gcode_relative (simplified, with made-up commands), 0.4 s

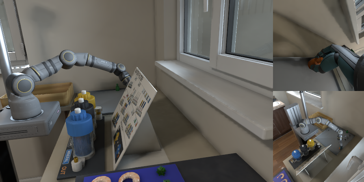R 642 157 32, 7 -7 -99, 70 -71 10, 21, tips 15 21 105, 18 56 106, 3 54 106. Base. Camera 484 -1009 449, 12 95 -29, 99 -14 -5

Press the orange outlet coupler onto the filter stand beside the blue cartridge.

G91 G1 X0.1 Y0.0 Z24.2 A-0.1 B0.0 C0.7 S8.3
M100 (thumb) -3.8 -13.3 4.6
M100 (index) -0.4 4.7 2.1
M100 (middle) -1.2 5.7 4.4
